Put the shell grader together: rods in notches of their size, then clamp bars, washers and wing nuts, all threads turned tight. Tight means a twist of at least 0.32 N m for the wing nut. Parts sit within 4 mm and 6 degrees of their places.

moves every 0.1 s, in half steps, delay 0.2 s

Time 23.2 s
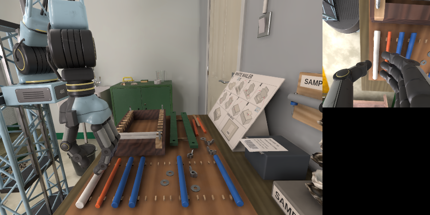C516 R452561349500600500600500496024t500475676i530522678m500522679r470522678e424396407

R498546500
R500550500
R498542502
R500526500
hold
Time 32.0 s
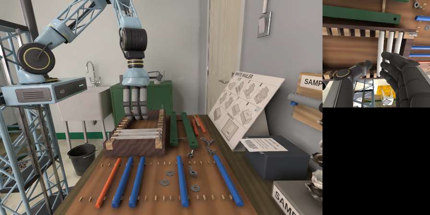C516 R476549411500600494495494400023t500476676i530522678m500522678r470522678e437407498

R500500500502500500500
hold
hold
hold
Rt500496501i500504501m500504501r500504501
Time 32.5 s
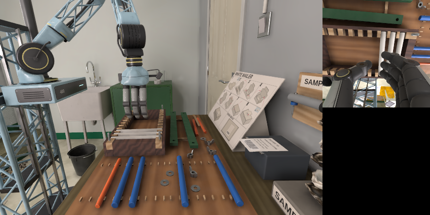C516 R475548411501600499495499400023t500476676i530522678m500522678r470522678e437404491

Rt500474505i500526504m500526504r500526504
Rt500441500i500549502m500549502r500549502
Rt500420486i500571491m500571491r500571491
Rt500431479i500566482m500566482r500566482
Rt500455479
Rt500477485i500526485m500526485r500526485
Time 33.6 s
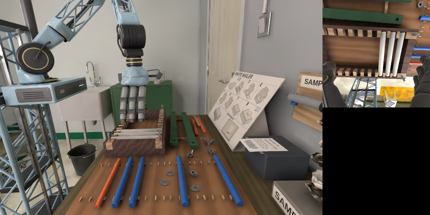C516 R475548411501600499495499400152t500383658i530618661m500618661r470618661e437404491

R594512530500494500500t500499499i500502497m500502497r500502497e532540521
R610520535500494500500e541552524
R617526538500494500500e544558519
R617528538e544560515
R617530538502496498500e543560511
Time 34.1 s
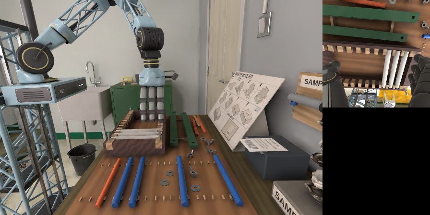C516 R491550416500600499498499400152t500392666i530606668m500606668r470606668e444412496

R617532538502494498500e543562507
R616532536500494498500e543564504
R612530534500496496500e538562500
R600528532500496496500e534556496
R575520522e526542495
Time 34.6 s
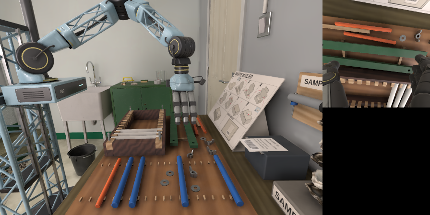C516 R523558428499600499503499400152t500390665i530608666m500608666r470608666e455429499

R548510513502498498500e517524492
R521504506
R506500501
hold
hold
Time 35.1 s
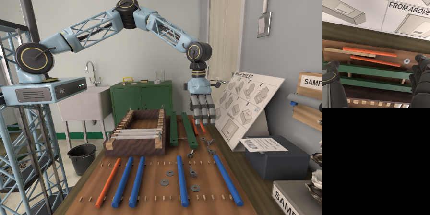C516 R540563433500600499505499400152t500390665i530608666m500608666r470608666e462439498

R502514500
R502530500
R502546500
R500550500
R500540500500498498500
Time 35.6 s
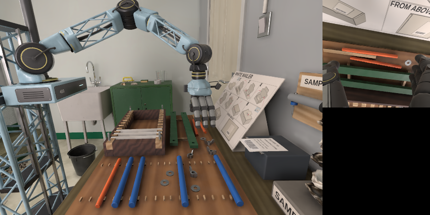C516 R541565433500600500505500400152t500390665i530608666m500608666r470608666e462441498

R500524498e506516503
R500510500e502510504
hold
hold
Rt500503502i500499501m500499501r500499501
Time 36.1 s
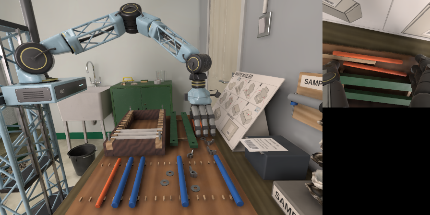C516 R541574433501600500506499400152t500390665i530608666m500608666r470608666e465445498

Rt500506505i500495504m500495504r500495504
Ri500492506m500492506r500492506
Rt500507505i500495504m500495504r500495504
Rt500507504i500495503m500495503r500495503
Rt500506503i500499500m500499500r500499500
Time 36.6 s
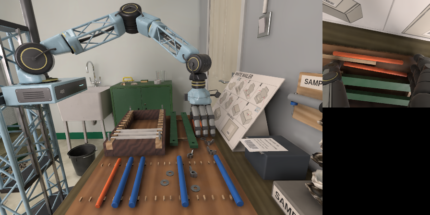C516 R541574433501600499506499400152t500394668i530604670m500604670r470604670e465445498

Rt500508504i500498501m500498501r500498501
Rt500510505i500498501m500498501r500497502
Rt500510506i500497502m500497502r500495503
Rt500509504r500493503
R500502498t500508504m500497501r500492504
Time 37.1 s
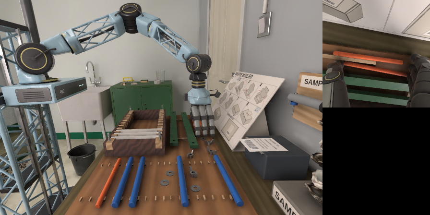C516 R541574434501600500506500400152t500400671i530600672m500600672r470602671e465445497

R500502498i500498501r500491504
R500496498t500508504m500498501r500490505
R500488496
R498476478
R495468452t500506503
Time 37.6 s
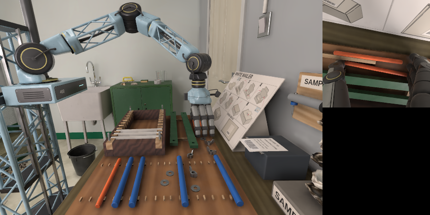C516 R541573433501600500506500400152t500402673i530597674m500597674r470603671e465445497

R491468414500498500500e513488452
R488474387e519492434
R486480369500498502500e524498419
R486482365500498500500e525502411
R485486363500498500500t500505502r500491504e523506409
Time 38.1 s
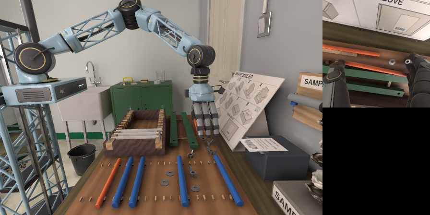C516 R539566414501600499507499400152t500402673i530596674m500596674r470603671e466442489

R485490363500498500500t500504502e522512407
R485494363500498500500m500501500r500490505e520516405
R485496363t500506503m500500501r500489505e516518402
R483500363498498498500m500499500e513522400
R486506365498496498500t500506503m500499500r500491504e511528398
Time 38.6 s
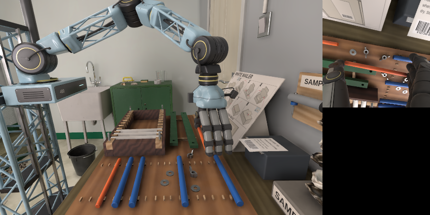C516 R536563379500600500509500400152t500401672i530596674m500597674r470602672e473444465

R487514375r500492504e510534402
R488520389t500505503m500501500e507538411
R492518420r500490505e505532435
R495514452r500491504
R498508480t500504502i500501499m500501499r500493503
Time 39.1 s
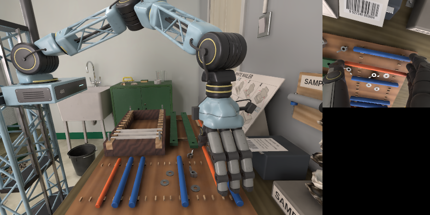C516 R533566347501600499511499401152t500401672i530596674m500596674r470602672e476451440

Ri500502499r500495502
Rt500503501m500502499
R500498502500498500500r500496502
hold
R500500500t500505502i500499500m500499500r500492504
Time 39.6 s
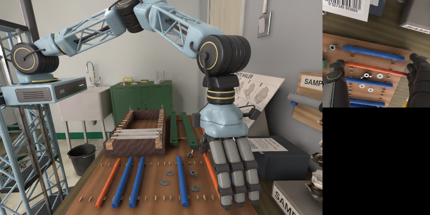C516 R533568343501600499511499401152t500401672i530598673m500598673r470602671e476454434

Rt500508504i500498501m500497501r500490505
R500506500i500498501
R500514500r500490505
R500522500t500506503r500489505
R500524500t500504502r500492504
R498518498t500501501r500497501
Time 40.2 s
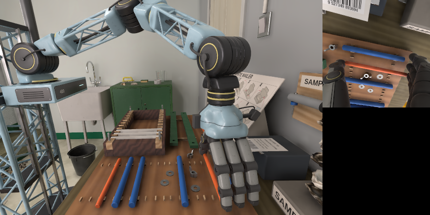C516 R533568343501600499512499401152t500402673i530596674m500596674r470603671e476455434

R500510500t500499500i500501500m500501500r500501500
R500504500i500501499m500501499r500501499
Rt500500499i500502499m500502499r500501499
Rt500499499i500502498m500502498r500501499
Rt500497497i500504497m500504497r500503497
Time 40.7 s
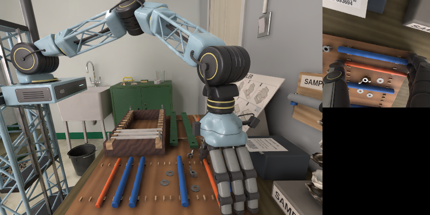C516 R533573343501600499512499401152t500400672i530597674m500597674r470604671e477457433

Rt500491493i500508494m500508494r500506495
Rt500490493i500509494m500510494
Rr500503498
Rm500503498r500499500
R500496500
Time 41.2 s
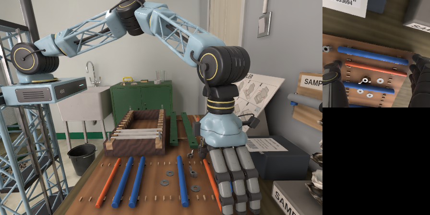C516 R533573343501600499512499401152t500394667i530604668m500604668r470609666e477457433

R500490500r500499501
R500476500i500501500m500501500
R500460500
R500440500
R498428500e491468511
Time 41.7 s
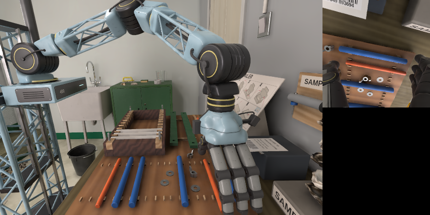C516 R533571343501600499512499401152t500390665i530608666m500608666r470609666e477456433

R500422500
R500426502
R500438500
R498456500
R500478500
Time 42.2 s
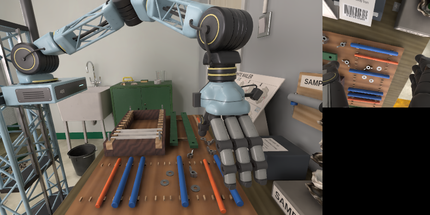C516 R533554343501600499512499401152t500390665i530608667m500608666r470609666e474447436

hold
R500500500
hold
hold
Rt500501501i500501499m500498501r500501499
Rt500506504i500505498m500493504r500506497
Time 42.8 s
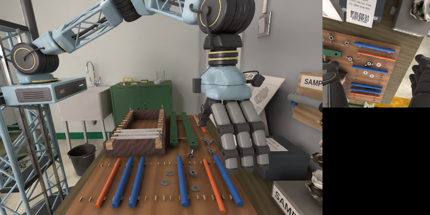C516 R533548343501600499512499401152t500390665i530608667m500608666r470609666e472443436

Rt500512508i500512494m500487508r500508496
Rt500515510i500514492m500485510r500510495
Rt500513508i500509494m500488508r500511493
Ri500505496
hold
hold
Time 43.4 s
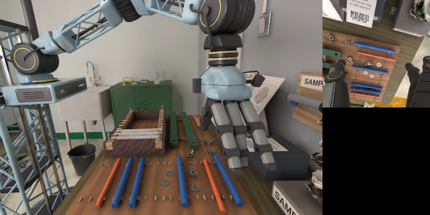C516 R533548343501600499512499401152t500404674i530623658m500593677r470623658e472444436

R498500500500498500500t500501500m500499500
R496500500500494500500t500504500m500496500
R490498501498488500500t500507500m500492500
R486498501498484500500t500510500m500490500
R484498502498482500500t500511500m500490500
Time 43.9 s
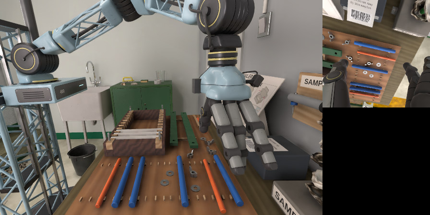C516 R532548343501600499515499401152t500410676i530625657m500587678r470625657e472443436

R482498502498480500500t500510500m500490500e495486513
R476500503496480498500t500508500m500490500
R474502503496478498500t500506500m500490500
R472504503498480500500t500506499m500489499
R472504503498480500500t500506499m500489500
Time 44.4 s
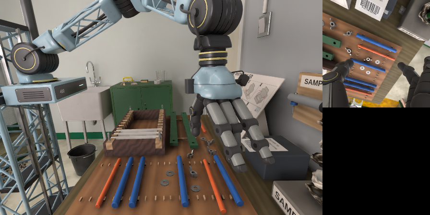C516 R527548343502600496531496405123t500424677i530625657m500571678r470625657e471439438

R470504503498480498500t500507499m500489500
R466504506496478498500t500508500m500489500
R464506504496480500500t500509500m500489500
R464508504498480500500t500509500m500489497e489480507
R462508504498480498500t500509500m500488492
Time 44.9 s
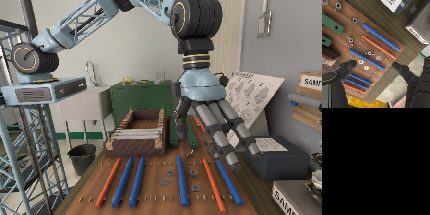C516 R519549344504600494549493413097t500434676i530625657m500554678r470625657e468433440

R460508502498480498500t500509500m500488487
R458508504498480498500t500509500m500490486
R458508504498480498500t500509499m500491490
R458508504498480498500t500510495m500491495
R458508504498480500500t500511490m500490499
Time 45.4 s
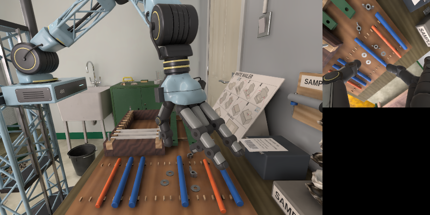C516 R510551345506600493564491423065t500446676i530625657m500535663r470625657e464426440

R456512505498480500500t500511486m500490500e483478494
R456512505498480498500t500510486m500495499e481476492
R454512505498478498500t500510491m500494500e478474486
R456510503498480498500t500508496m500496500e476472482
R456510503500480498500t500506499e476474480
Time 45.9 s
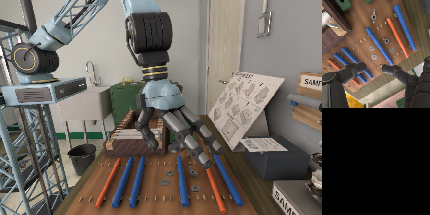C516 R499554346509599492577488437035t500464660i530625657m500523660r470625657e458419438

R456510505500480498500t500505501
R454510503498480498500t500506501
R456512505498480498500
R458512504500480498500t500505500
R460512504500480498500t500505500
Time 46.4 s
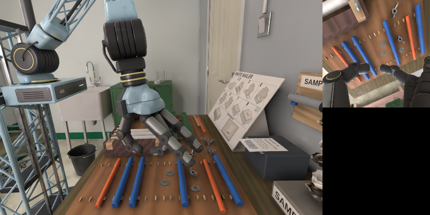C516 R487557346512599492587486452023t500473658i530625657m500519660r470625657e452412433

R460510502500480498500t500502498i500498502m500495497r500498502
R458510504500480498500t500501500i500500501m500499500r500499500
R462508504500478496500t500501499m500499499
R462510504500478496500t500502500m500502501r500501499e473484471
R464508502500480498500r500503497e475488472
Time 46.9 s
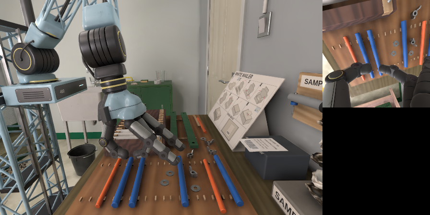C516 R477560347515599494594484469016t500477658i530625657m500517659r470623659e444406425

R466510504500480498500t500501500i500501499r500503497e475488471
R468508501500480498500r500505496
R470508501500480496500
R474506503500484498500i500502498r500505496
R474506503500488498500r500503497
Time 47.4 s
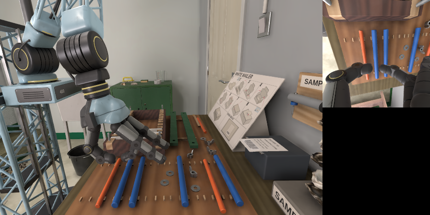C516 R468563348519598497597481487016t500479658i530623659m500518660r470621660e437402417

R478506502500492500500r500501499
R480506502
R486504501500498500500
R490502501
hold
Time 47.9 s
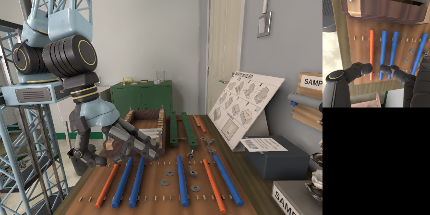C516 R462564348520598498598480495016t500479658i530623659m500518660r470625657e433400411

hold
hold
R500514500
R500530500
R500546500
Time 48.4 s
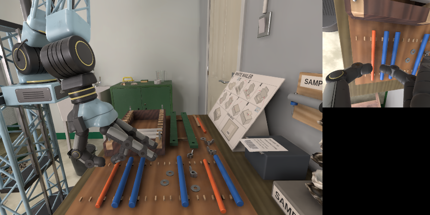C516 R462565348520598498598480496016t500479658i530623659m500518660r470625657e432400410

R500550500e517530466
R500540500e513526472
R500526500e506516483
Ri500503497e501506492
R498502502
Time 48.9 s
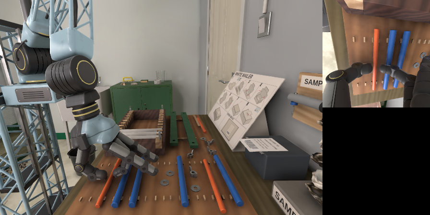C516 R462575348520598498598480496016t500479658i530623659m500518660r470625657e435406404

hold
Rt500502500i500502498m500499500
Rt500505500m500495500
hold
Rt500504500m500495500
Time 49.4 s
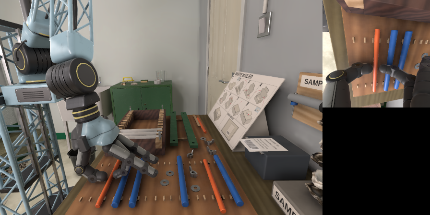C516 R462576348520598498598480496015t500480658i530622659m500518660r470625657e435407403

Rt500504500m500495500
Rm500495500
Rt500499500m500495500
Rt500500499m500498499
Rt500502498i500499500m500496497r500496504
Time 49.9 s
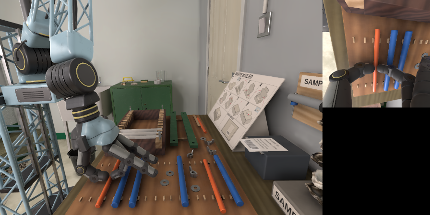C516 R461576348520598498598480496004t500484658i530622660m500512661r470625657e435407403

Rt500503498i500496504r500493506
Rt500504498i500494505m500495497r500493506
Ri500495504r500492506
Ri500495503r500492506
Ri500496503r500492506
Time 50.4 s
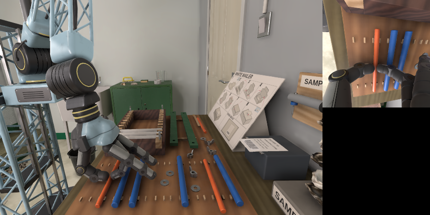C516 R462576348520598498598480496004t500484658i530616664m500511660r470618663e435407403

Ri500497502r500492505
R500498500i500496503r500495503
R500492500i500498501
R500484500r500496502
R500464502
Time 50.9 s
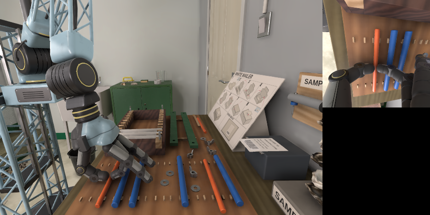C516 R462576348520598498598480496004t500484658i530610669m500511660r470607670e435407403

R502446504502496500500i500497502r500496502
R504436516500486500500i500496503r500496502
R506438534500474500500
R511448565500458498500i500499500e469458548
R514462593502444498500i500502498
